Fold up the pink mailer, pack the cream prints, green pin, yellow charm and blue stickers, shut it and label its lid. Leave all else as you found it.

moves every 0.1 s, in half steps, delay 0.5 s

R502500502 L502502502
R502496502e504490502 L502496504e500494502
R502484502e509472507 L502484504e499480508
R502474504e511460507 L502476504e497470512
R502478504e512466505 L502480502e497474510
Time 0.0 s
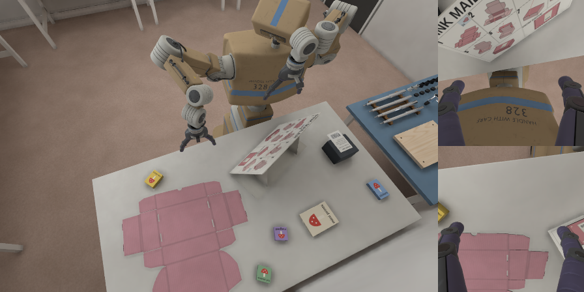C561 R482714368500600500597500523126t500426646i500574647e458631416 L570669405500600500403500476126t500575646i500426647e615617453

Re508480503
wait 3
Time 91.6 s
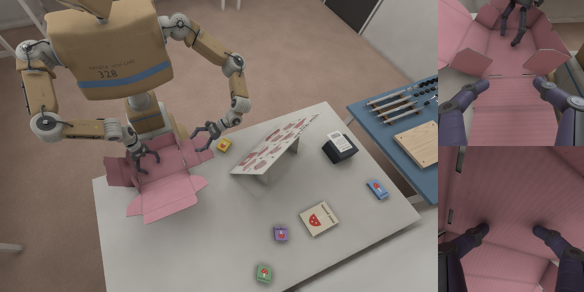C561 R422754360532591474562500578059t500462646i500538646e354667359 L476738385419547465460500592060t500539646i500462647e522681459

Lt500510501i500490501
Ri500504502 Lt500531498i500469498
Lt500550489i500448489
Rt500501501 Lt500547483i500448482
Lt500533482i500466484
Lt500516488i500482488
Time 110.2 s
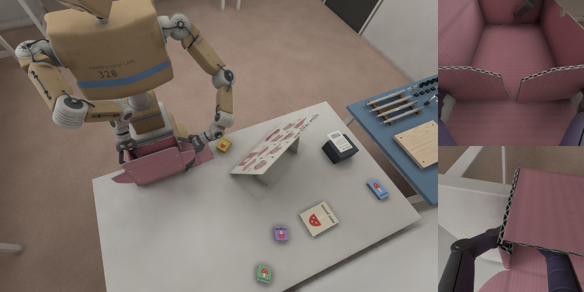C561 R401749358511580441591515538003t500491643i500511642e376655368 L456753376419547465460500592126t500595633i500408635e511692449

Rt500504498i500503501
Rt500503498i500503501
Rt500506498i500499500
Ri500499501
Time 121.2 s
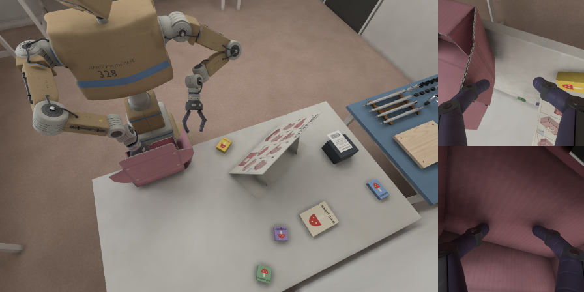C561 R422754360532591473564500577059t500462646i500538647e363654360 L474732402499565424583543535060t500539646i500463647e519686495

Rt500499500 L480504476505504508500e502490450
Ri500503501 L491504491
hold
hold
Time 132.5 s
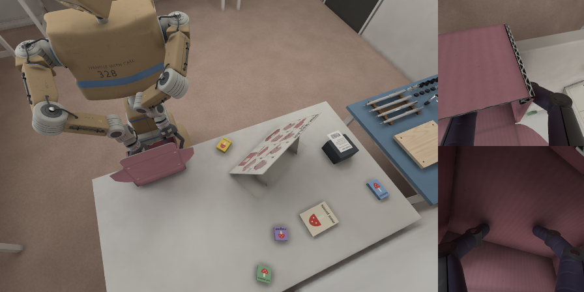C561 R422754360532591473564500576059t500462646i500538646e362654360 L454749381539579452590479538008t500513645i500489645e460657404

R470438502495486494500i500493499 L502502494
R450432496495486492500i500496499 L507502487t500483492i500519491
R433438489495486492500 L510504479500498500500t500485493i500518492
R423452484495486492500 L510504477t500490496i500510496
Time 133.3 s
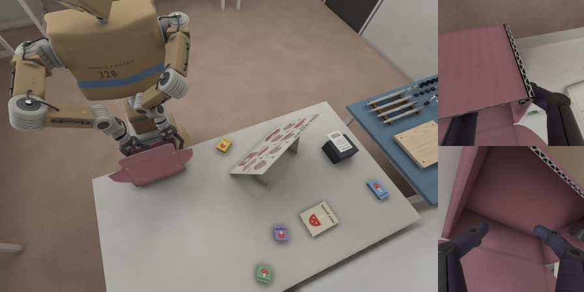C561 R416737360538588473557500582062t500461646i500539647e353641355 L454750379538579452590479538004t500511645i500491644e461657404

R419488479496490494500 L510502481t500486494i500514494
R429492480496492496500 L507504485t500484492i500517492
R445492485498492496500 L507504491t500481490i500521489
R461494491498494496500 Lt500484492i500517492
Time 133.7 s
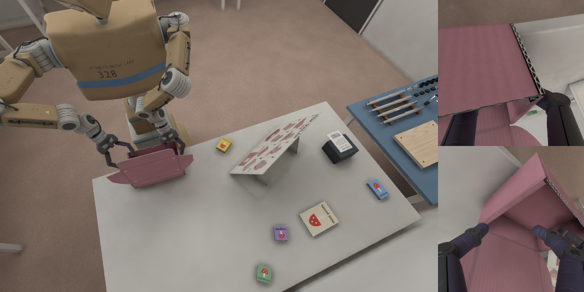C561 R398728356546585474549500587060t500461646i500538646e324637352 L457749373539579453590479539004t500511645i500491644e464655404

R478496496 Lt500482491i500521490
R494500502 Lt500479489i500524487
Lt500477487i500527485
Lt500476486i500528483
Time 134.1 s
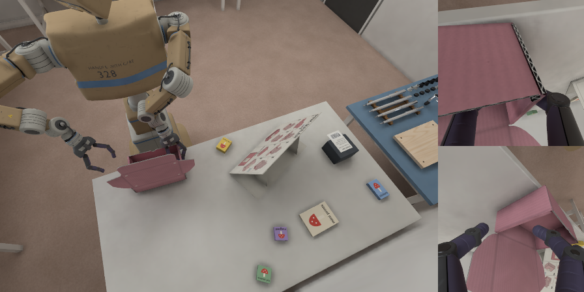C561 R380725351552582475542500591060t500461646i500538646e294642362 L458749368540579453589479540004t500511645i500491644e465655404

L500502502
Li500528484
hold
hold
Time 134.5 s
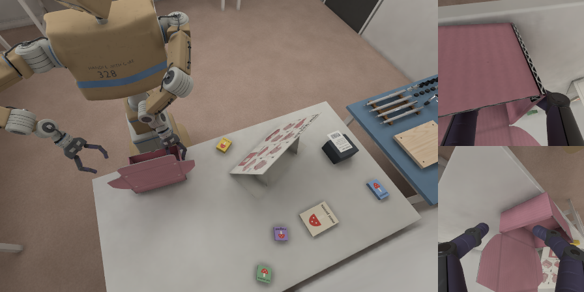C561 R374724350554581476540500592060t500461646i500538646e286643367 L459750368539579453589479540004t500511645i500491644e466655404

Lt500479489i500524487
Lt500491496i500511496
Lt500501500i500499500
Lt500503500i500497500
L502502502t500504500i500496500
Lt500516500i500484502
Lt500526500i500469502
Lt500521500i500476502
Lt500511500i500486501
hold
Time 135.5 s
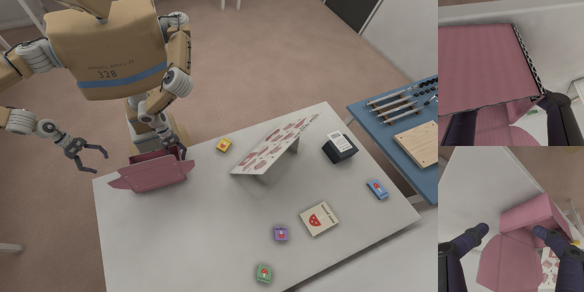C561 R374724350554581476540500592060t500461646i500538646e286643367 L458749368539579453589479540008t500513646i500489644e466655404

L502500502
L502484502498502506500
L502464504493506513500
L504448504490510521500
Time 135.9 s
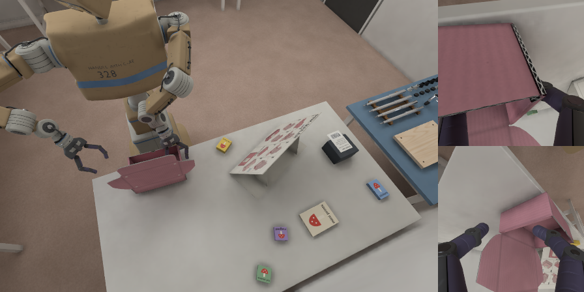C561 R374724350554581476540500592060t500461646i500538646e286643367 L459750368539579453589479540054t500536646i500465646e466655404

L506440504492512525500
L514446503494512526500
L524458502496510528500
L538480501502508530500e620472560
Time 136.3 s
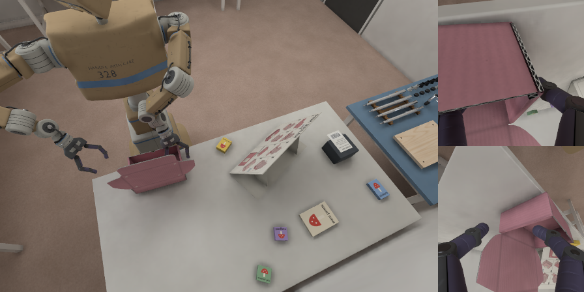C561 R374724350554581476540500592060t500461646i500538646e286643367 L459748368538580453590481540060t500538646i500462647e467653404

L548502500506504529500e616500574
L538518499504502520500e587532559
L524526500503502512500e551536538
L510528503
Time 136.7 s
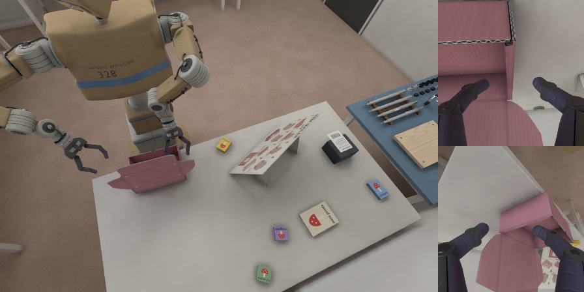C561 R374724350554581476540500592060t500461646i500538646e286643367 L460736368520582446594499533060t500538646i500462647e484642408

L504522502
L504522504
R500502502 L504528504
L504528506
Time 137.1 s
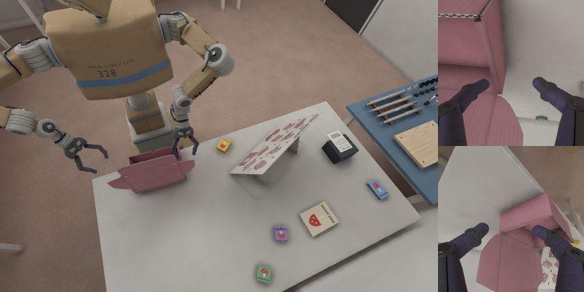C561 R374723350554581476540500592060t500461646i500538646e286643367 L467734368504585447594514531060t500538646i500462647e507641420

L504522506
L504506506i500504502
L502490506
L500472504i500505502
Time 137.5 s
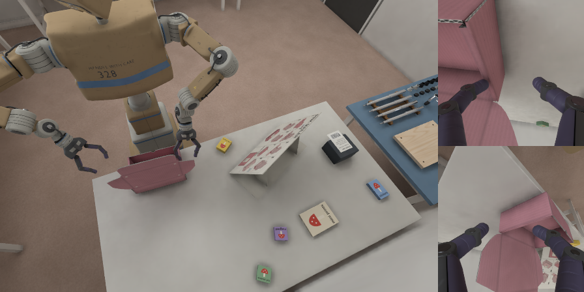C561 R374724350554581476540500592060t500461646i500538646e286643367 L468739368500585447594518530061t500538646i500461646e510646423

L498458502
L505466512498510496500i500501500
L516482529496524494500i500499499e531478535
L521488538495532492500e542486550
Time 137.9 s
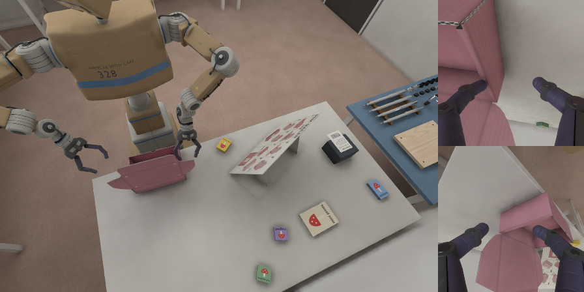C561 R374724350554581476540500592060t500461646i500538646e286643367 L469739368499585447593520530063t500538646i500459646e511646423

L519488540495532492500e547504560
L521488540495532494500e552514570
L521488538495532494500e548512572
L521488540495532492500e540508572
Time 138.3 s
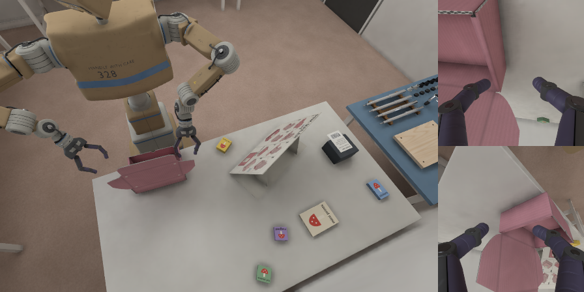C561 R374724350554581476540500592060t500461646i500538646e286643367 L469732369500585447595517527058t500538646i500464647e512641424

L521488540495532492500e536508573
L519492540496530494500e528516577
L519490538495532494500e528514577
L519490536495530494500
